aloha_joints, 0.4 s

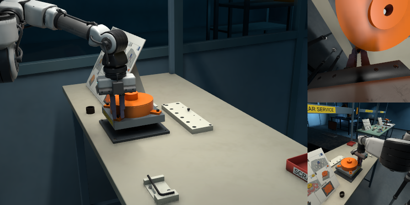R joints -81 105 96 136 -97 -75 -133, 565 81 84, 0 0 -100, 98 -17 0, 12. Torso joints 674. Base. Camera 263 -946 490, 36 87 -33, 92 -39 -3
[-1.420, 1.839, 1.671, 2.372, -1.694, -1.308, -2.320, 0.11, 0.674, 0.000, 0.000, 0.000]

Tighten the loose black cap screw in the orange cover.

[-1.422, 1.840, 1.671, 2.373, -1.694, -1.308, -2.345, 0.00, 0.674, 0.000, 0.000, 0.000]
